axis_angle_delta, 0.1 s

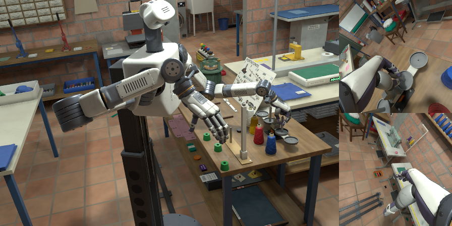R 358 -419 476, 0 0 -100, 96 -29 0, 96, tips 15 -12 123, 21 106 124, 4 106 125, -13 107 122, -28 104 102. L 596 349 116, -1 0 -100, -100 -8 1, 2, tips 15 -37 124, 25 -52 125, 5 -55 125, -9 -40 59, -21 -40 53. Base. Camera 549 -1262 976, -31 84 -44, 95 30 -10

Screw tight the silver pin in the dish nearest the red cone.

right position: 0.0 -0.1 0.0; thumb: 0.0 0.0 0.0
left position: 0.2 0.0 0.1; rotation: -0.02 -0.01 -1.00 27.9; gripper: 0.0; thumb: 0.2 -1.6 -0.6; index: -0.3 0.8 -0.3; middle: 0.0 0.7 -0.3; ring: 0.0 -0.1 -0.1; little: 0.0 0.0 0.0
base: 0.0 0.0 0.0
